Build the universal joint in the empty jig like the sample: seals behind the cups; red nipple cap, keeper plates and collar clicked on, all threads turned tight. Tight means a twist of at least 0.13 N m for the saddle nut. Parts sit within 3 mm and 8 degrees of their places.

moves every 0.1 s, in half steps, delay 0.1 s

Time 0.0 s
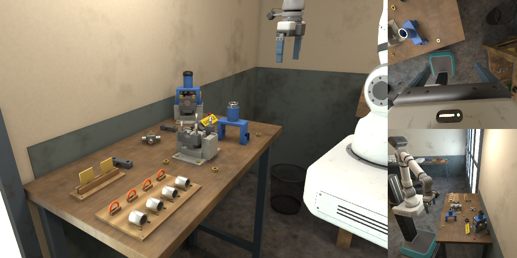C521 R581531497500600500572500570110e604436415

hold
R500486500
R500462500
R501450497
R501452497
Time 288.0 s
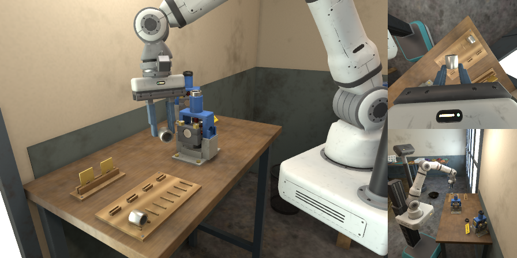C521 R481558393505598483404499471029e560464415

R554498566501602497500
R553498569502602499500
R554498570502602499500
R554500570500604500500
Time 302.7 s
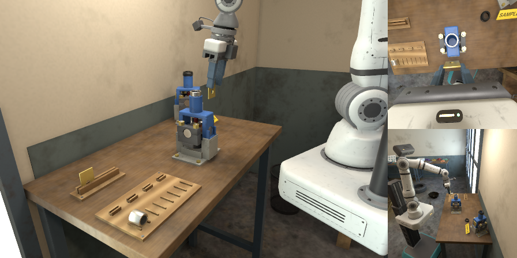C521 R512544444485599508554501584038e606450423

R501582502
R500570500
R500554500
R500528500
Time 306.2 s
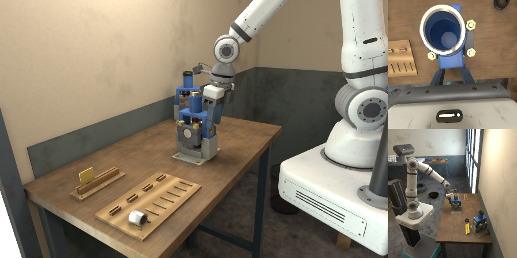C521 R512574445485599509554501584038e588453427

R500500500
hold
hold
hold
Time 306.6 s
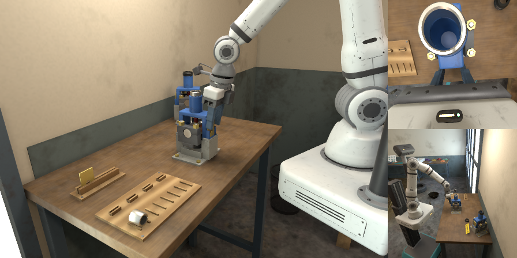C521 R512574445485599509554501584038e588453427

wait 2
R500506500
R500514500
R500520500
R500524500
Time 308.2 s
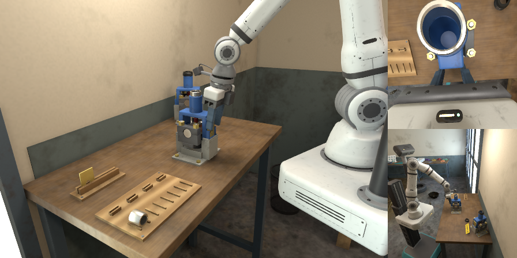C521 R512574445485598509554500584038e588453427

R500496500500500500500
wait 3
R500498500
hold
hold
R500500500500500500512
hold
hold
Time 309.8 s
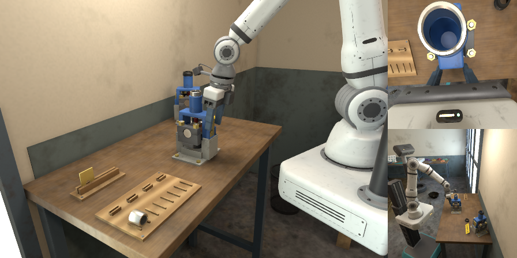C521 R512572445485599509554500584050e589452427

R512434481500490500500
R497434474500478500500
R469458451500446500500
R447486427499416498500
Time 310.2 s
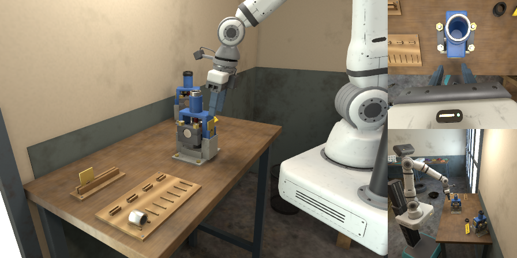C521 R512560440484598507542501591044e598451425

R438500416499400498500
R437502414500398500500
R440500412500398500500
R440500412500398500500
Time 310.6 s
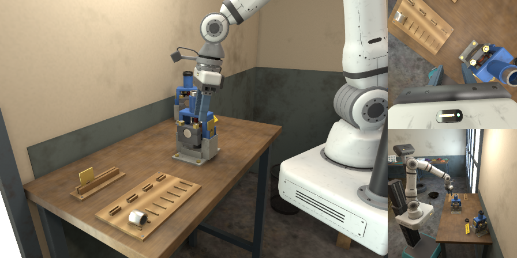C521 R499560422484599495471500596044e589452423

R440502415498398501500
R442500416498398501500
R442500416498398501500
R442500416500400500500
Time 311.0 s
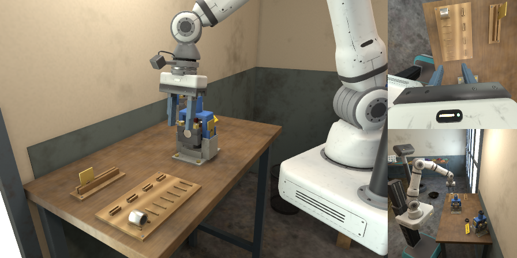C521 R487560403492599485413500549044e575456420

R443500417500400500500
R444500419498398501500
R444502422498398501500
R445504423498400501500
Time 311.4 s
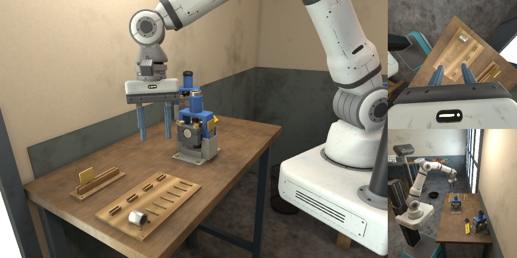C521 R474560385505599484403500475044e558465413

R452514433500402500500
R460526447500410500500
R469546458498440501500
R476564470498474501500
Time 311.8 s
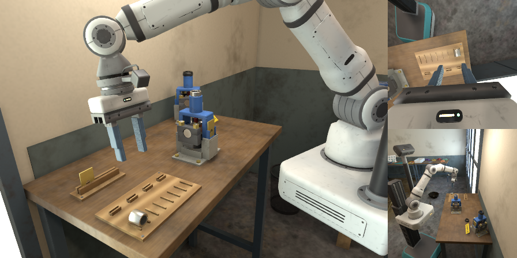C521 R464566371515598491444500417044e540481402

R486576483
R494580494
R499570498
R500554500
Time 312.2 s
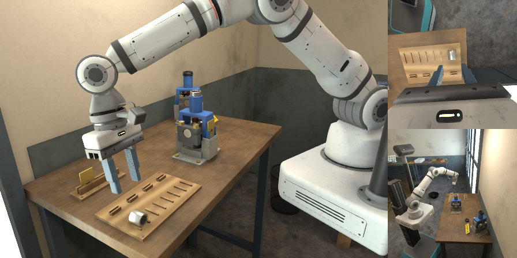C521 R462581369515598491446500416044e536487400

R500530500
hold
hold
hold
R500500500
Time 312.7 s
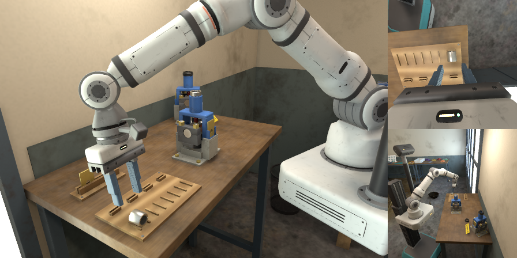C521 R462586369515598490446500416044e534489399

hold
R500500500500498500500
hold
hold
R505518497
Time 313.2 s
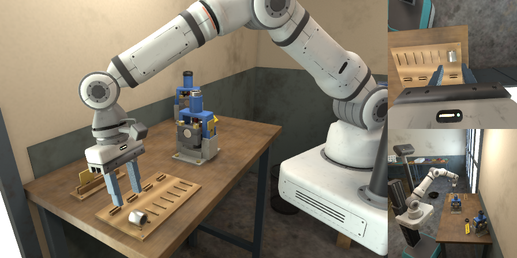C521 R462586369515598491446500416044e534489399

R508538498
R508546498
R503544498
R502534499
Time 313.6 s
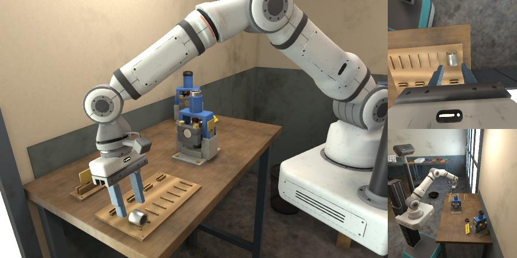C521 R463595368515598491446500416044e532492398

R500524500
R500512500
hold
hold
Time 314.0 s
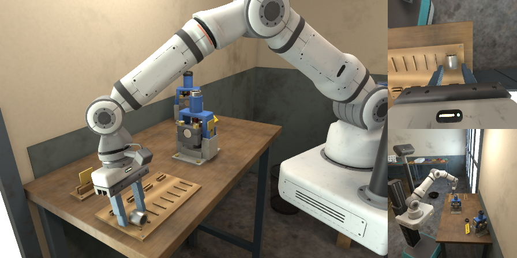C521 R463598368515598491446500416044e531494398

R500498500500500500460
R500498500500500500460
R500500500500500500460
R500500500500500500460
R500500500500500500467
hold
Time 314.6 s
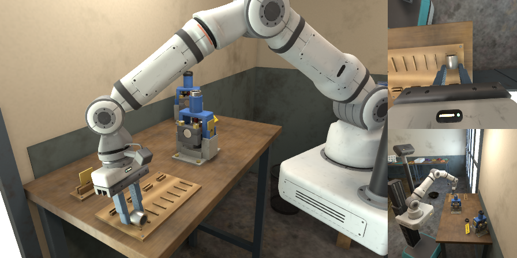C521 R463598368515598491447500416029e531494398

hold
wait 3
R500474500
R500446500
R501416502
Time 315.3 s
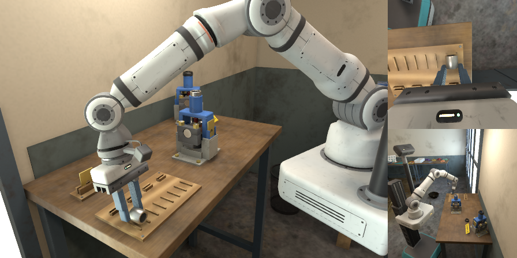C521 R463595368515598491446500416029e532493398

R501396502
R501384502
R503384505
R507392528
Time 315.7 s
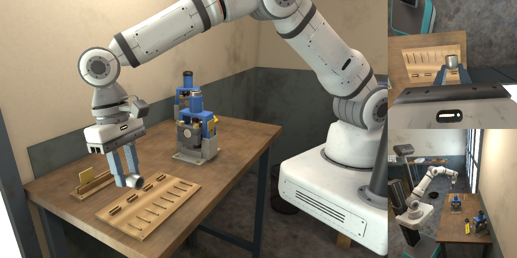C521 R463572368514599491447500415029e538485400

R510406557
R513440587
R517474606
R517492615
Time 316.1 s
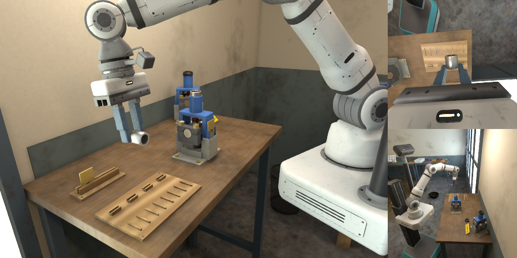C521 R465556382515598490447500415029e544476407

R517496617
R517498617
R518500616
R518500616
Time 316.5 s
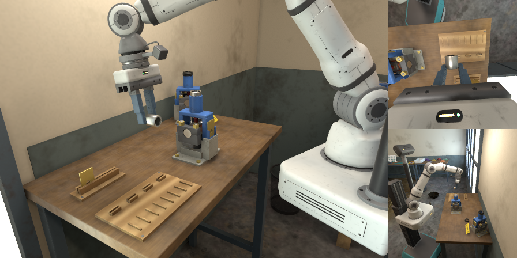C521 R470555411515598490447500416029e550470420

R518498616
R517498617
R517498617
R518500616
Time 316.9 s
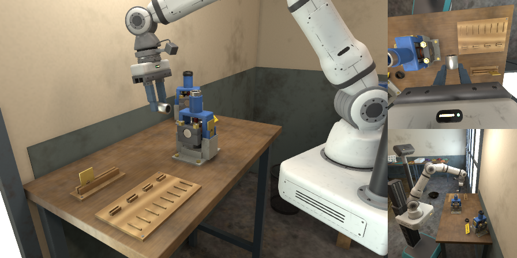C521 R473555433515598490447499415029e552469428

R518502616
R518508612500502500500
R515520602
R511542572
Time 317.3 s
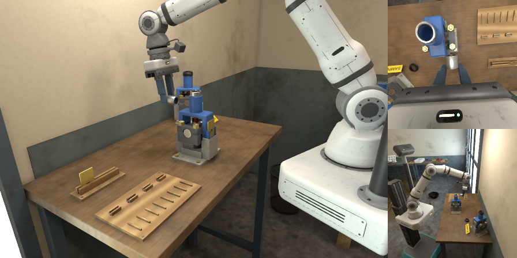C521 R477557458514598490446499416029e553469438

R505562541
R503562517
R500550504
R502526499
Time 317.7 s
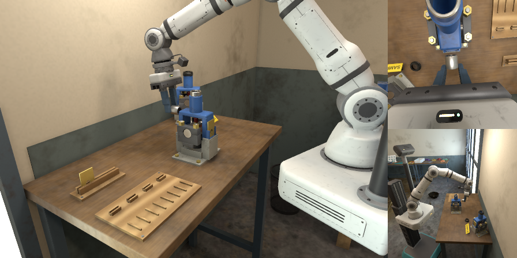C521 R478569466515598490446499416029e550473444

R501508497
hold
R500498500
hold
hold
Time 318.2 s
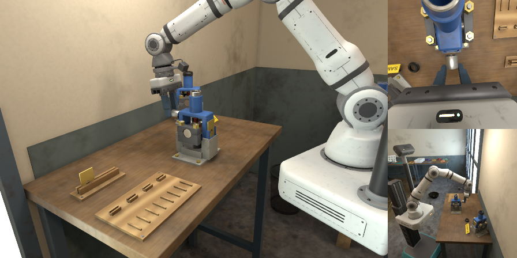C521 R478571466514598490446499416029e549474444

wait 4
R502522499
R504542495
R508542493
R513528490
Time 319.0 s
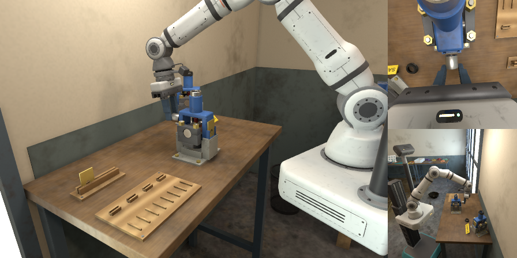C521 R479577466515598490446499416029e548475445

R516512488
R516502488
R517498490
R517498490
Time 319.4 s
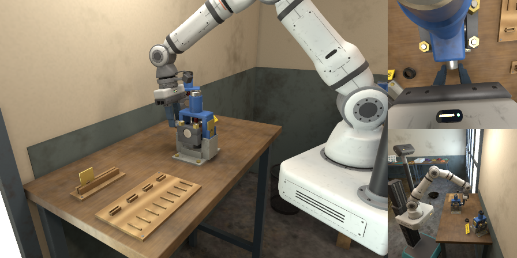C521 R482580463514599490446499416029e549473443

hold
hold
hold
R502500499502500499510
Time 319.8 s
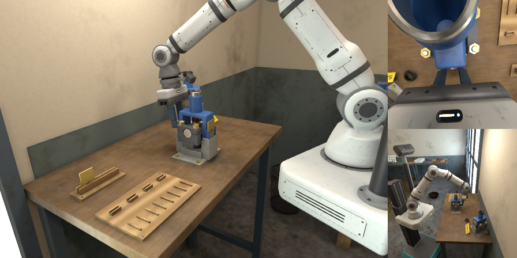C521 R483580462514598490446499416029e550473443

R502500499502500499507
R502498499500500500500
hold
hold
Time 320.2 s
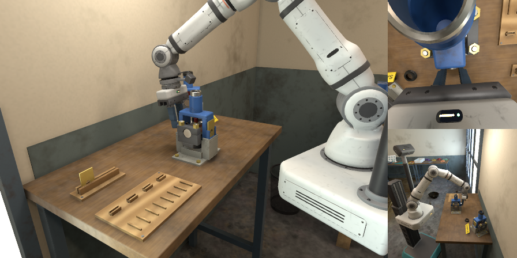C521 R483580462514599491446500416029e550473443

hold
hold
R502500499
hold
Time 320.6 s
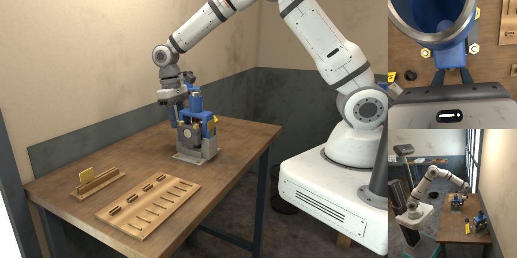C521 R483580462514599491446500416036e550472443

hold
hold
R486496508
R476494514500500500472
R480496514
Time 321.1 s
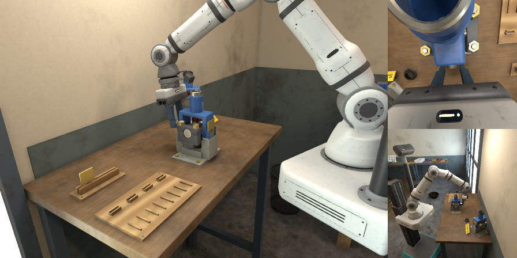C521 R482579463514599491446500416036e550473443

hold
hold
hold
hold
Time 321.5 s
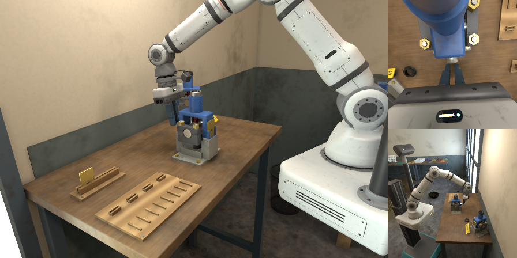C521 R480579465514599491446500416006e548475444

hold
hold
R508498493
R516498488
R522498485
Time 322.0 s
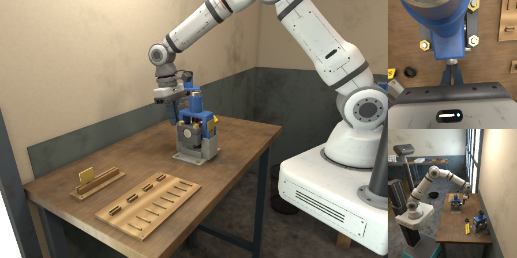C521 R482579463514599491446500416006e549473443

R521498488
R517498490
R514502492
R509504492
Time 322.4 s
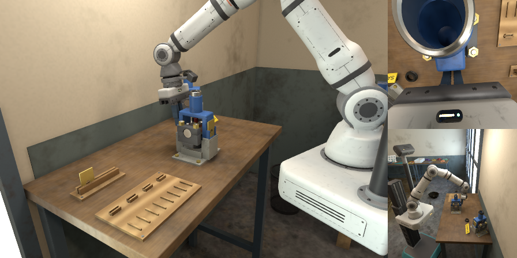C521 R485579461514599491446500416006e552471442

R509506495
hold
hold
hold
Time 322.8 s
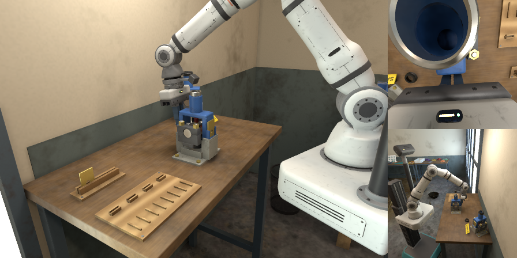C521 R486580461513599491446500416006e552471442

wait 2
R491490505
R477474513
R477448516
R486426508499504498540
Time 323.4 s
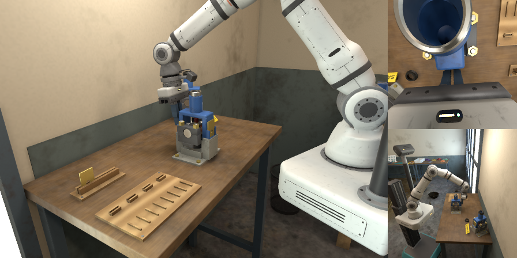C521 R483576463514599491446500416006e552471443

R485418486500520500540
R473428465500542500540
R455460445500570500540
R442486432500592500536
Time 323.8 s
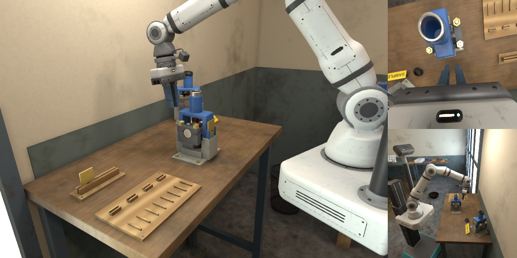C521 R478560458512599488428500430022e553469440

R438500425500602500500
R438500425498602501500
R438500427498602501500
R436500428500604500500
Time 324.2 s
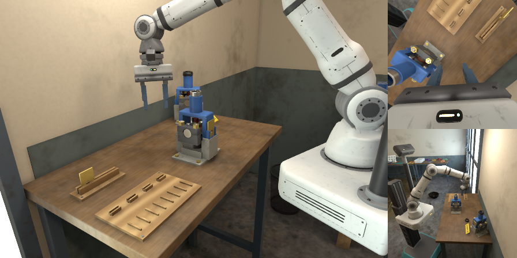C521 R466560444502599483401500488054e551471436

R435500427500604500500
R438500427501602502500
R439498429501602502500
R439498429498604501500
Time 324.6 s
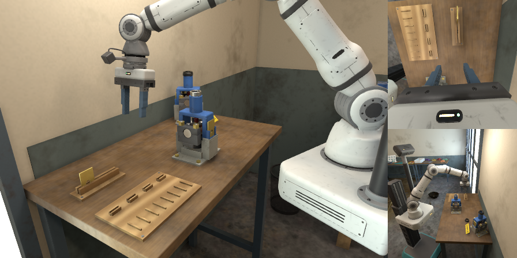C521 R452560429490599487420500560054e546473429

R440500431498604501500
R441500433499604503500
R443502433499604503500
R448508438500600500500
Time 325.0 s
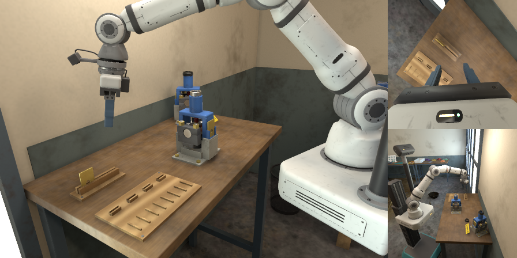C521 R437560412483598499494500600054e537482417

R457522449500588500500
R465538460499572503500
R477558472499544503500
R485572481
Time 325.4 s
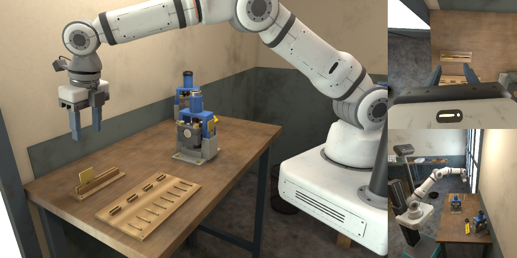C521 R428566401485598509551500586054e527495410

R492570493
R497554499
R500528500
R502508499
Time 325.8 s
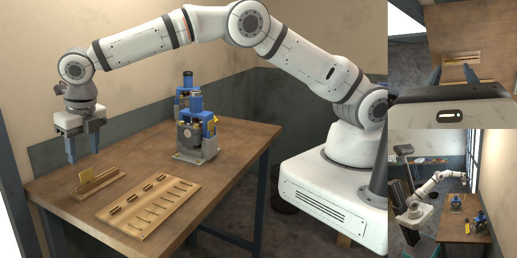C521 R427578400485598510554500584054e525499409

hold
hold
hold
R500500500
hold
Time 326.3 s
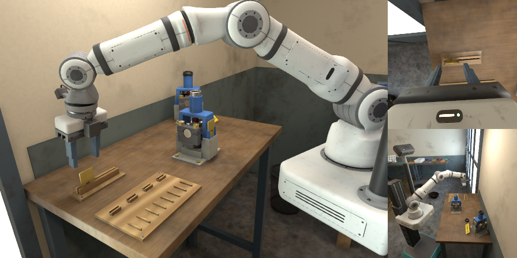C521 R427580400485598510554500584054e525499409

hold
R502518499
R505538497
R505546497
R502542499
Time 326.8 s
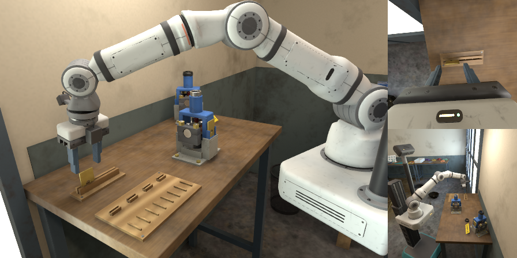C521 R428585399485598509554500584054e525500409

R500534500
R500526500
R502512499
hold
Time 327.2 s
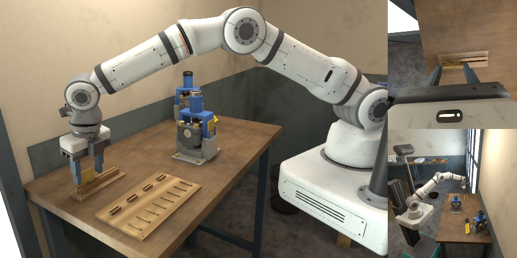C521 R428592399485598510554500584054e523502408

hold
R500498500500500500460
R500500500500500500460
R500500500500500500460
R500500500500500500460
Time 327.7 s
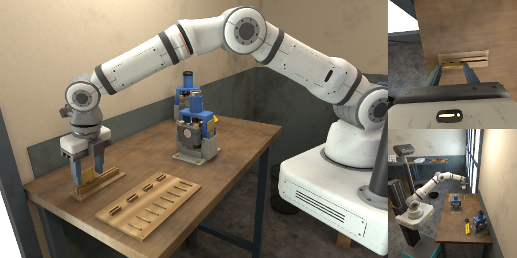C521 R428592399485598510554500584046e523502408

R500498500500500500460
R500498500500500500490
R500498500500500500490
R500500500500500500490
hold
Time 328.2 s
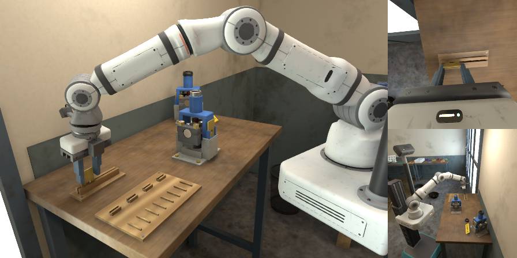C521 R428592399485598510554500584038e523502408

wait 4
R500476500
R500452500
R500428500
R501416502
